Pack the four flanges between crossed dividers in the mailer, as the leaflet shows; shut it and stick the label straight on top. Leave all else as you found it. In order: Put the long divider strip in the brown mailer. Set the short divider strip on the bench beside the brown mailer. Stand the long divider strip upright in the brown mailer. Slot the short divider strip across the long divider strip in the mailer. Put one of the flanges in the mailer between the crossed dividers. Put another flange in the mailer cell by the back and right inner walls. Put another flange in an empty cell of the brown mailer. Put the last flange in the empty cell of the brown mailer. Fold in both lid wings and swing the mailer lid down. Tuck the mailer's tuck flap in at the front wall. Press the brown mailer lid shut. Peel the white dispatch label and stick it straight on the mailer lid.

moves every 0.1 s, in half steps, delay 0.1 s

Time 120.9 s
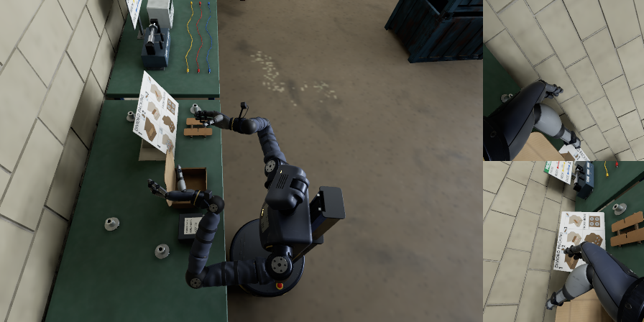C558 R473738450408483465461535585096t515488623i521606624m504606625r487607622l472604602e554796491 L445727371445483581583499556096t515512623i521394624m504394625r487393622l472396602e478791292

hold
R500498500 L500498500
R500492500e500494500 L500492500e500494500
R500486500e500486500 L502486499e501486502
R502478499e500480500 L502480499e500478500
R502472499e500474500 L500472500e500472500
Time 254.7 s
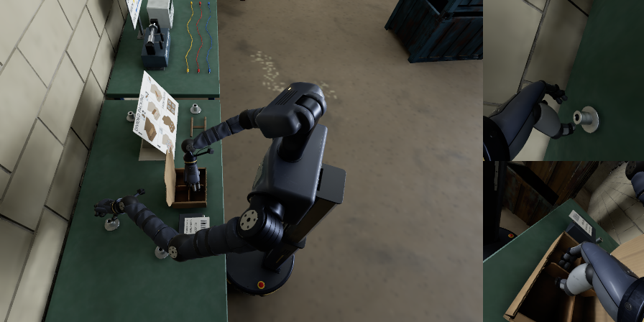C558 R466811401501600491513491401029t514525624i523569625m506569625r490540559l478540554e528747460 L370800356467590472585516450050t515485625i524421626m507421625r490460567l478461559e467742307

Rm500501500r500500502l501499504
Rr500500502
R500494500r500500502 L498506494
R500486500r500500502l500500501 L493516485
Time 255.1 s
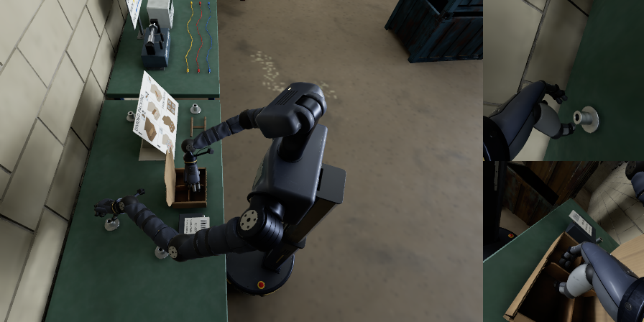C558 R466811401501600491513491401035t514522624i523572625m506572625r490540563l479539559e528747460 L370800356467590472585516450050t515486625i524421626m507421625r490460567l478461559e467742307

R500468503i500501500r500500502 L495532484
R501446507500502500500r500500502 L497546490
R498436527502510503500 L500546497
R498442555502518506500 L500532500
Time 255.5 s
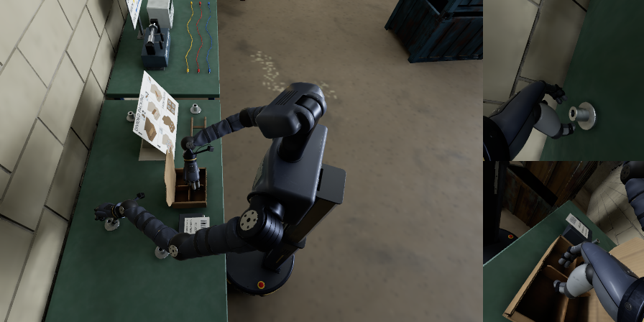C558 R466803402501600492512492401036t514522624i523572625m506572625r490540565l479539559e529744465 L369808353467590472585515450050t515486625i524421626m507421625r490460567l478461559e467742311

R499454580503526508500 L501518502
R500466594503532508500
R498474601503534508500
R493478602505534509500e561478539
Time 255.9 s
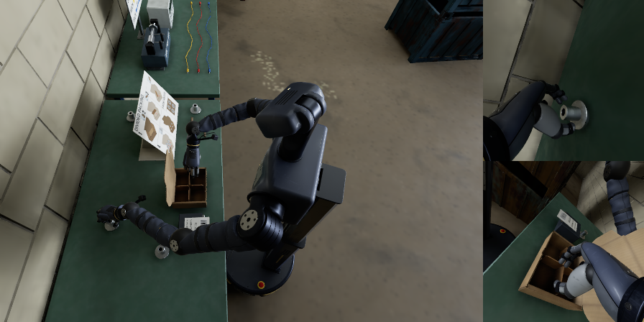C558 R466794417495600495495494400036t514522624i523572625m506572625r490540566l479539559e537739474 L369812353467590472585516450050t515486625i524421626m507421625r490460567l478461559e467742313

R492480600505534509500e557478534
R492484600505534509500
R492488600505534509500
R493492602505536509500
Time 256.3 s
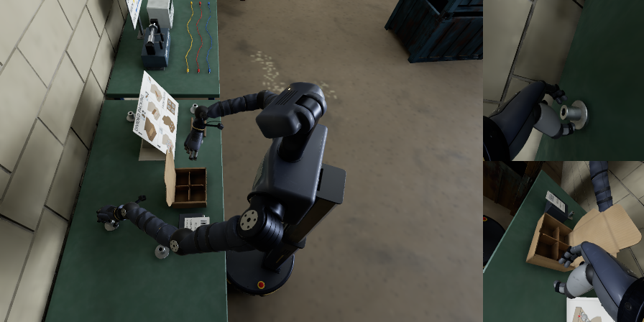C558 R463789442486599501468496405036t514522624i523572625m506572625r490540566l479539559e552732483 L369812353467590472585516450050t515486625i524421626m507421625r490460567l478461559e468742313

R493496605505536509500
R491498606505534509500
R491502606505534509500
R493504605505536509500
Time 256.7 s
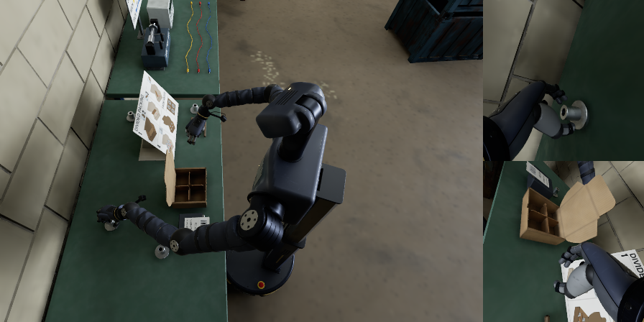C558 R461788465481598508445496417036t514522624i523572625m506572625r490540566l479539559e559728487 L369811353467590472585516450050t515486625i524421626m507421625r490460567l478461559e468742313

R493506605505536509500
R495508603505534509500
R495512603506534508500
R493514605506536508500
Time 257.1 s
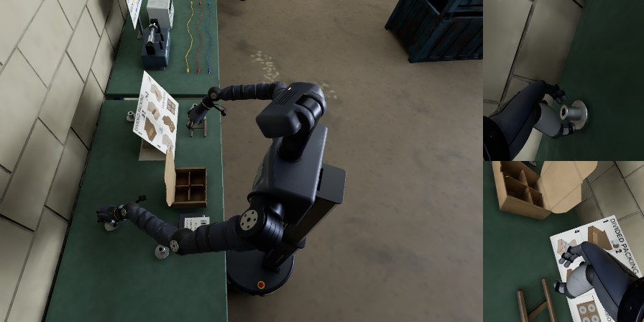C558 R460790485478596515427494432036t514522624i523572625m506572625r490540566l479539559e562727488 L369811353467590472585516450050t515486625i524421626m507421625r490460567l478461559e468742313

R492516603507536509500
R490518604507536509500
R487522604507536509500
R485524604507536509500
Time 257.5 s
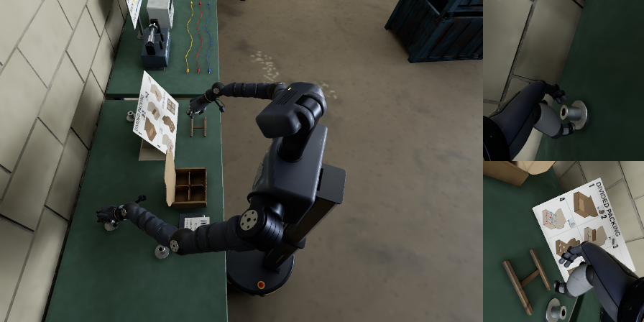C558 R458793508477594525412492453036t514522624i523572625m506572625r490540566l479539559e562728487 L369811353467590472585516450050t515486625i524421626m507421625r490460567l478461559e468742313

R482524600507536509500
R480524597507534509500
R483522582506530508500
R486516560505522506500
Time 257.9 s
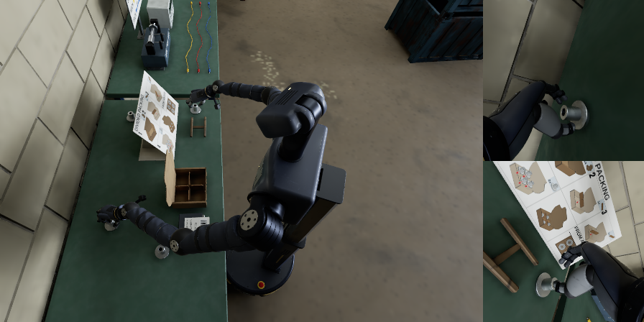C558 R455798530479591535404487477036t514522624i523572625m506572625r490540566l479539559e553732484 L369811353467590472585516450050t515486625i524421626m507421625r490460567l478461559e468742313

R492510535504512505500
R494504512
R498500501
hold
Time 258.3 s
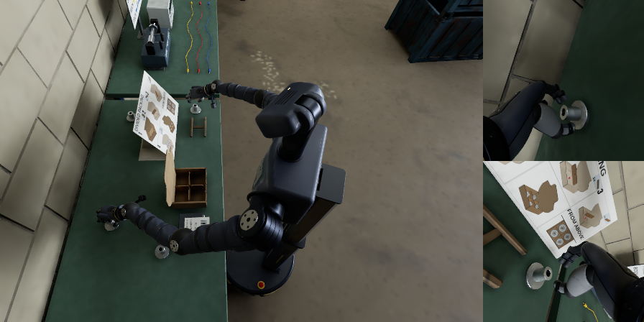C558 R453800539480590538402484487036t514522624i523572625m506572625r490540566l479539559e545733481 L369812353467590472585516450050t515486625i524421626m507421625r490460567l478461559e468742313

hold
Lt500490500i500509500m500508500
Lt500486500i500512500m500512500
Lt500486500i500513500m500512500
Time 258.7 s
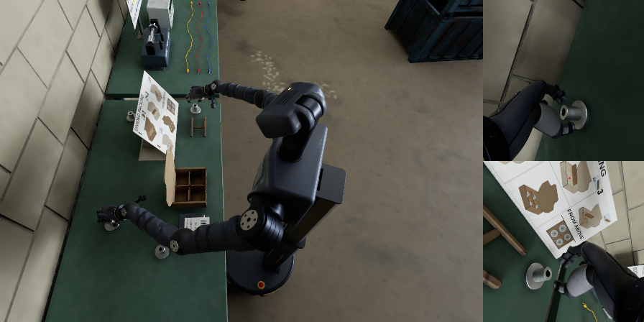C558 R453800539480590539402484486036t514522624i523572625m506572625r490540566l479539559e546733481 L369812353467590472585516450036t515479625i524428626m507427625r490460567l478461559e468742313

Lt500496500i500507500m500511500
Lt500499499i500502499m500501499
Lt500492498i499504499m499502499r500500499
Lt501483495i499506498m499503497r500500497l501500498
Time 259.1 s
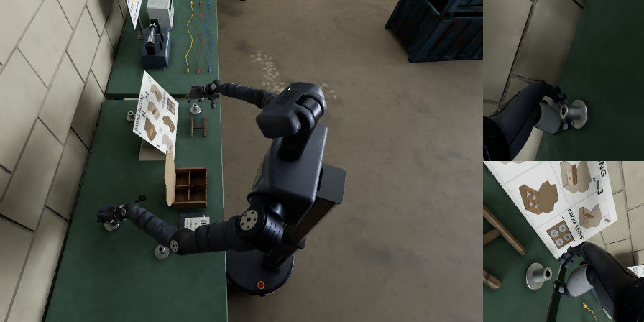C558 R453800539480590539402484486036t514522624i523572625m506572625r490540566l479539559e546733481 L369811353467590472585516450029t515476625i524433626m507433626r490460566l478461559e467742313

Lt502480494i499508498m499507497
L500494500t502482495i499509497r500500497l501500497
L500486500i498510497m500508497r500500497
L503466500m500508498r500500497l501500498
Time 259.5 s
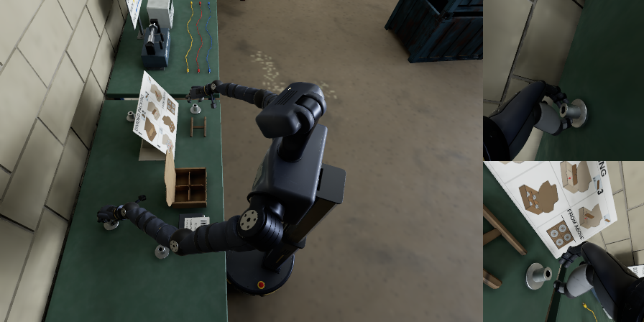C558 R453800539480590539402484486036t514522624i523572625m506572625r490540566l479539559e546733481 L369810353467590472585516450025t515472624i524432625m506433625r490460563l479460556e468742312

L507438502500502500500r500500497l500500498e495496455
L515416509498506501500e495492445
L524408514497508502500r500500497l500500498e496492450
L528406519496512501500
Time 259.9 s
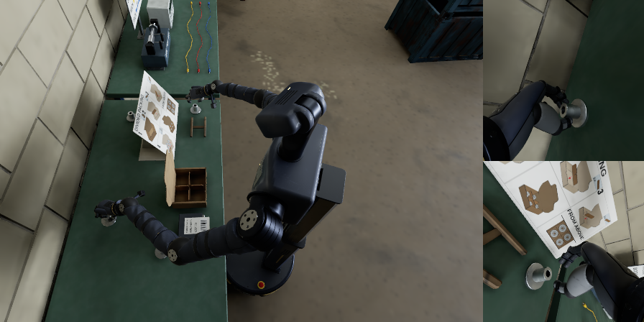C558 R453800539480590539402484486036t514522624i523572625m506572625r490540566l479539559e546733481 L371797355465589472583516447025t515473624i524432625m506433625r490460560l479460555e467742304

L529406521496514501500r500499497l500499498
L525408519497518500500
L520416512498522497500
L522424508499526496500t501483495r500499499l500499499
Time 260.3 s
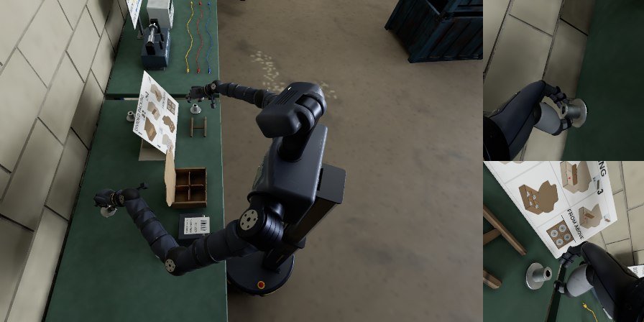C558 R453800539480590539402484486036t514522624i523572625m506572625r490540566l479539559e545733481 L377776359461588474575515436025t515473624i524432625m506433625r490460557l478459552e465738294

L535434508502528493500
L550440515504526492500
L566438522504522492500r500499499l500499499
L577438531505518493500e497484474
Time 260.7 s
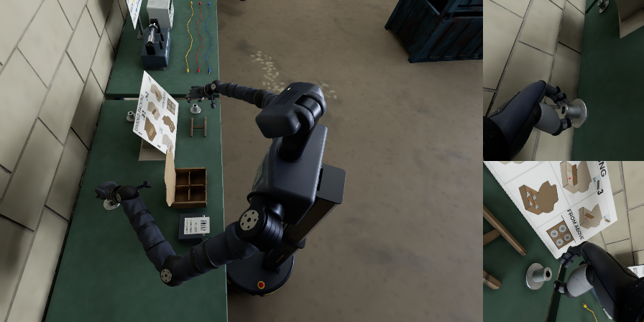C558 R453800539480590539402484486036t514522624i523572625m506572625r490540566l479539559e545733481 L387762362461591483563513423025t515473624i524432625m506433625r490459557l478458551e464733286

L580440534505514493500
L581442535505510493500t500483495r499498499
L581444535505508496500
L582444537503508498500
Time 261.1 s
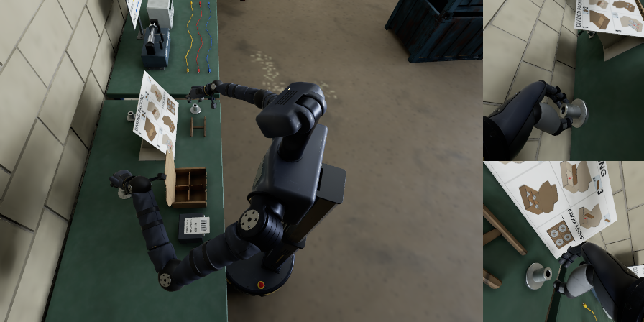C558 R453800539480590539402484486036t514522624i523572625m506572625r490540566l479539559e546733481 L404750370463592490556514418025t515473624i524432625m506433625r490457555l478458551e464732284

L585444537503510498500
L586448539503510498500
L586452539503508498500
L588456541503508498500
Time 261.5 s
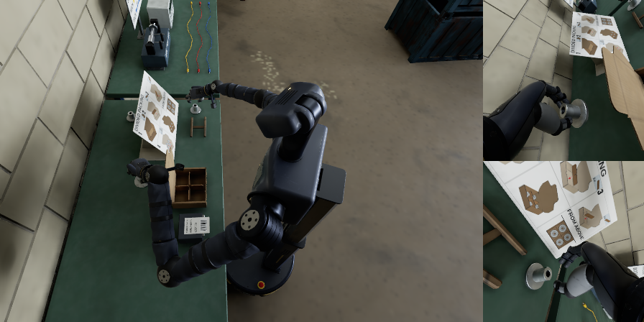C558 R453800539480590539402484486036t514522624i523572625m506572625r490540566l479539559e546733481 L423739378463593495550515415025t514473624i524432625m506433625r490457555l478458551e462732288

L589464542502510499500
L591478541502512499500
L591496541502512499500
L584524536500512500500
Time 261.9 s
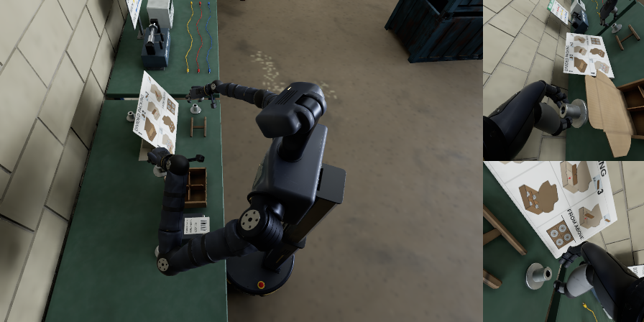C558 R453800539480590539402484486036t514522624i523572625m506572625r490540566l479539559e546733481 L439735386463593498544516412025t514473624i524432625m506433625r490457555l478458551e461732295

L569552527500512503500
L549576517500512503500
L527592509500512503500e535534467
L510602500498510504500e534528456
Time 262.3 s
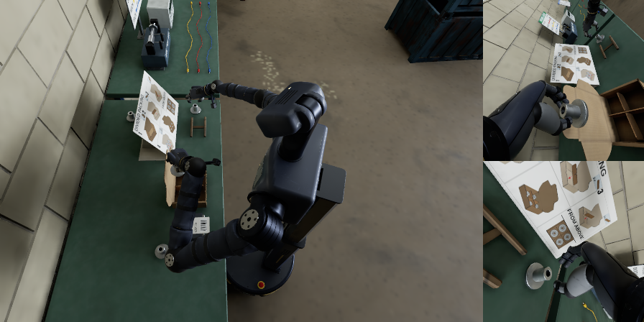C558 R453800539480590539402484486036t514522624i523572625m506572625r490540566l479539559e546733481 L452747392462592501536516408025t514473624i524432625m506433625r490457555l478458551e466739298

L501604494499510506500
L494602492500508503500
L490600490500508503500
L487600490498506504500
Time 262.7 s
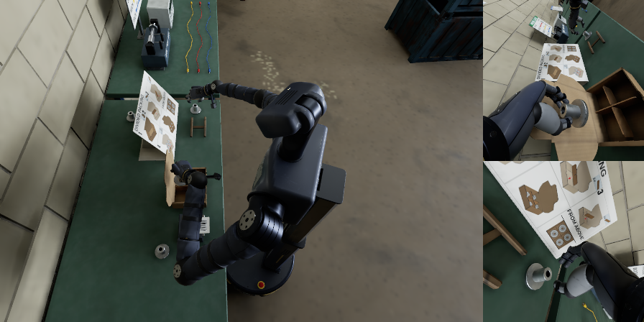C558 R453800539480590539402484486036t514522624i523572625m506572625r490540566l479539559e545733481 L452772391459591503529516406025t514473624i524432625m506433625r490457555l478458551e475746287

L486602488498506504500
L486588488500506503500
L488562491500504503500
L495532497
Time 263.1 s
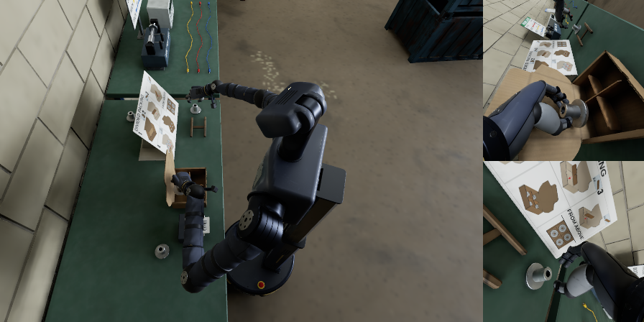C558 R453800539480590539402484486036t514522624i523572625m506572625r490540566l479539559e545733481 L449789389457590504525516404025t514473624i524432625m506433625r490457555l478458551e480748284

L500512500
hold
L500498500
hold
Lt502484496i498511497
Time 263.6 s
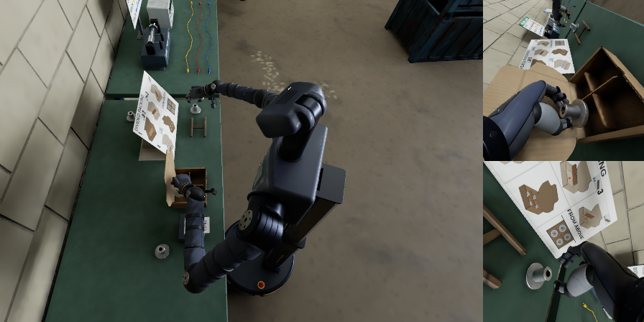C558 R453800539480590539402484486036t514522624i523572625m506572625r490540566l479539559e545733481 L448792389457590503525516404025t514473624i524432625m506433625r490457555l478458551e481749284

R500502500t501495500i500504500m500505500 L500500500
R500512500t501493500i500507500m500507500 L499516498496500495500
R498526501500502500500 L499534498494500492500e491496507
R497540500t500496500 L499552498
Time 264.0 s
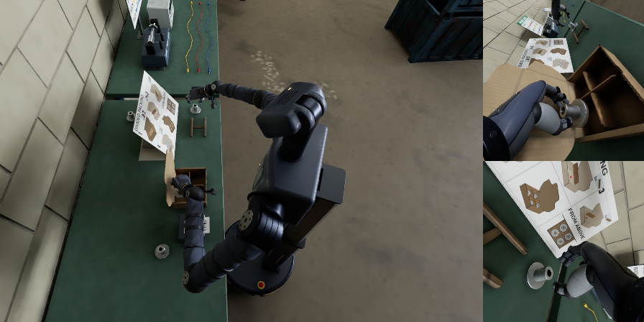C558 R453803539480590539402484487047t515516624i523578625m506578625r490540566l479539559e543734480 L448796388459591501525513404025t515473624i523433625m506433625r490457555l478458551e480749284

R498546501 L500564500
R499538498 L502564499
R500524497 L502550499
R500510500 L502532499
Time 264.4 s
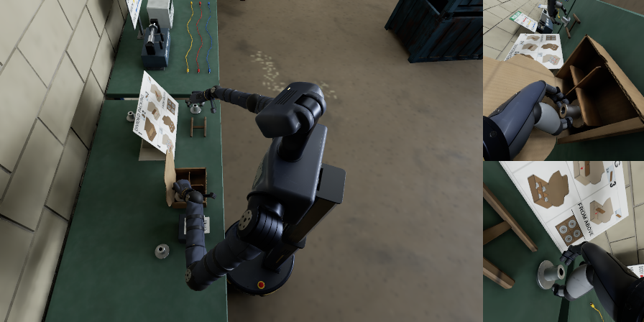C558 R453811539480590539402484487050t515515624i523579625m506579625r490540566l479539559e537736476 L448807388460592501525512404025t515473624i523433625m506434625r490457555l478458551e483752286

L502518499
L500508500
hold
hold
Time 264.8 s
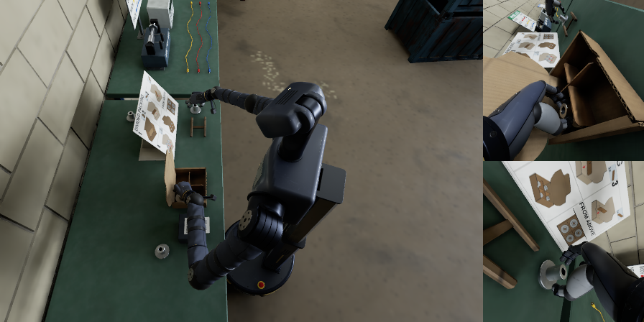C558 R453812539480590539402484487050t515515624i523579625m506579625r490540566l479539559e534736475 L448811388460592501525512404025t515473624i523433625m506434625r490457555l478458551e485753287

hold
Rt500509500i500492500m500491500 Lt500491498i500505499m500503499
Rt500513500i500489500m500488500 Lt500501500i500501500m500501500
R502500499i500489500m500488500 L500500500499500498500t500502500i500498500m500498500
Rt500511500i500489500m500492500 Lt500502500i499497500m500497500
Rt500497500i500500501m500494500 Lt500502500i500497500m500497500
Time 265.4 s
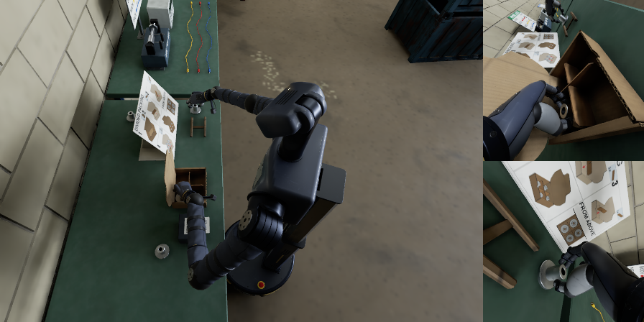C558 R453812539480590539402484487029t515525624i524570625m506569626r490540566l479539559e535736475 L448811388460592501525512404028t515476625i524432625m506433625r490457555l478458551e484753287

Rt500502499i500500499m500498499 Li500498500
Rt501509497i499497498m500496497r500500498l500501498 Li500500499
Rt502516496i499495498m500495497r500500497l501500497 Li500501500m500499500r500502504l501502503
R498494501t501509498i500498500m500497499 L500494500i501500500l501503504
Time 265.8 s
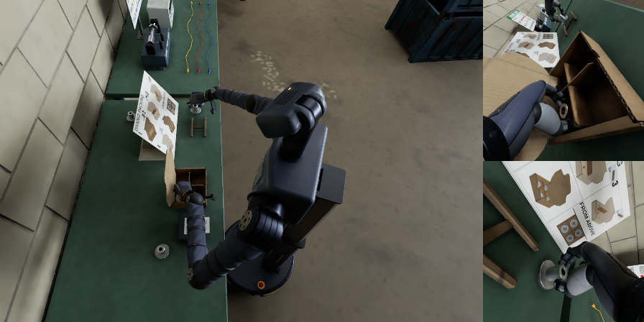C558 R453812539480590539402484487027t515525624i524568625m506566625r490540565l479539559e535736475 L448811388460592501525512404032t515477625i523430625m506430625r490457555l478458551e484753287

R500486500t501509498i500497500m500496499r500500497l501501497 L502484499i500499501r500502507l500502504
R499470496500498500500t500509498i499496499r500500497l501500498 L499466496i500499500l501502503
R500452484498494501500t500510498i499494499m499494498l500500498 L501444492m501500500r500500503l501502503
R498442466498490504500t500511498i499493499r500500497l500500498 L506434478502500499500r500500502l501501503
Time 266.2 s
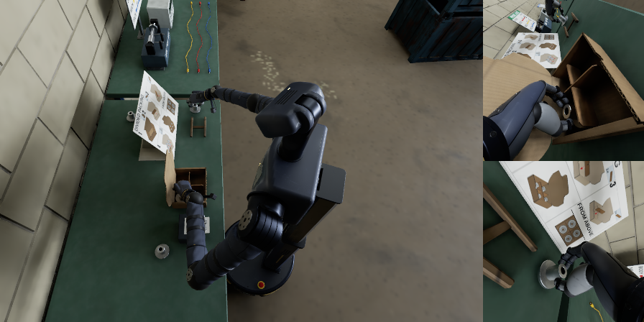C558 R453809539480590539402484487026t515526624i524569625m507566625r490540561l479540555e538736477 L448807388460592501525512404033t515477625i524429626m506429625r490459562l478460555e483752286

R497448438497482505500t501513497m499493498l500500498 L513438455r500500502
R494454418497476505500t501515496i499492498r500501497l500501498 L516452429502498499500r500500502
R491458408497474505500t502516496m500493498l500501498 L519466411502496496500r500500502l500500501e512460415
R490466406495472507500t502517496i499491498m500493498 L520474403503496495500e517450408
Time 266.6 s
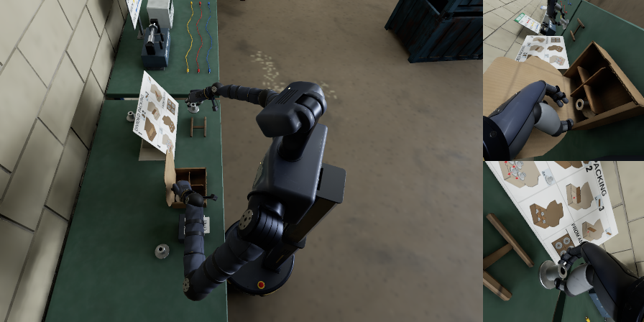C558 R451797525472590534406481473025t515527624i524568625m506565625r491541558l479540553e555733484 L451794377461592501527513404033t515477625i523429625m507429625r490459565l479462558e483744271

R487474406495470507500r499501499l500501499 L519476401r500501501l500499501
R488480407498470507500 L516474401502496496500
R488486410499470506500 L513474400503494495500
R490492409501470504500t501516495i498490497r500501499l500501499 L504480411503494495500
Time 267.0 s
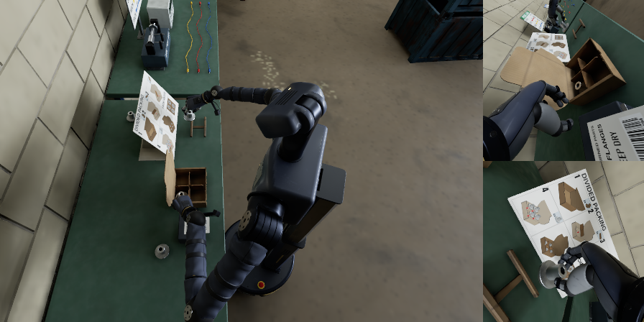C558 R449792504462589525414476454024t515527624i524568625m506565625r490542557l478541551e560733484 L455788356464593503530514406033t515477625i523429625m507429625r490460566l478461559e489730250

R492496405502470503500 L485488426503494495500
R496496401506470501500e504510492 L466500443506490495500
R502490405507470499500 L451512454508488497500
R510484406506472498500 L447524452509488498500
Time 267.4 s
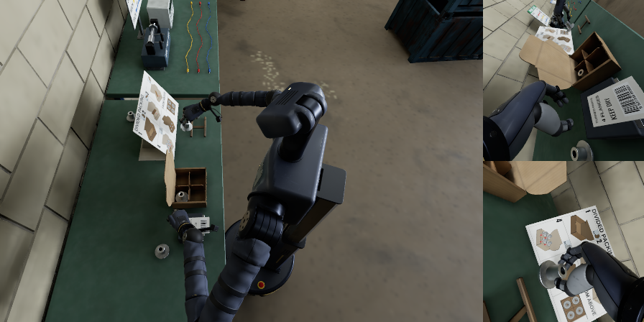C558 R447791484456588519427477436024t515527624i524568625m506564625r490542556l478542551e561735482 L451787341467594504536517408033t515477625i523429625m507429625r490460566l478461559e493720242

R514476408506472498500 L452534439510486500500
R517472405505472496500 L452540436511486501500
R516470406505472496500 L447548442510488503500
R512476405505474496500 L451544457507492502500
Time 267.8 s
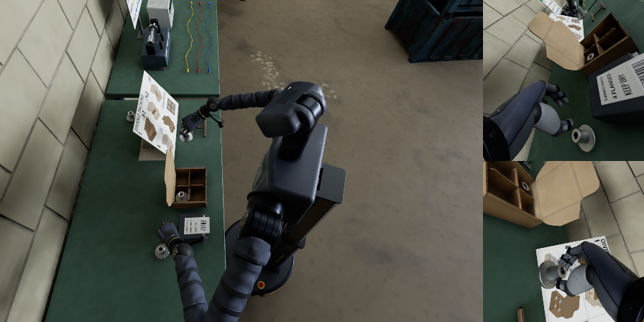C558 R450786464454588514441482421024t515527624i524568625m506564625r490542556l478542551e561733484 L440794329467594508544524413033t515477625i523429625m507429625r490460566l478461559e497719239

R506486404502472496500 L462532474506494501500
R502494402501470494500 L477518487
R497502403499470496500 L491508495
R493510401499472498500
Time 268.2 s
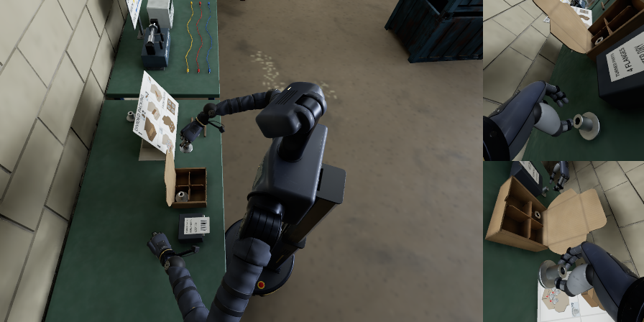C558 R451784442455589506459485410024t515527624i524568625m506564625r490542556l478542551e555736481 L433800324466593510547527416033t515477625i523429625m507429625r490460566l478461559e497721240

R489518402499472498500
R486524407499472498500
R485528413499474498500
R486524427499480498500
